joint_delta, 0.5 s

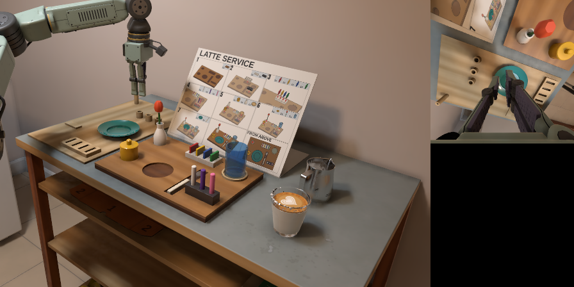R joints -53 110 81 86 70 100 34, 758 68 156, 0 0 -100, -94 -34 0, 12. Torso joints 576. Base. Camera -74 -798 546, 74 51 -43, 59 -81 6

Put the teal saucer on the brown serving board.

R501499501499501500501500 B375509499
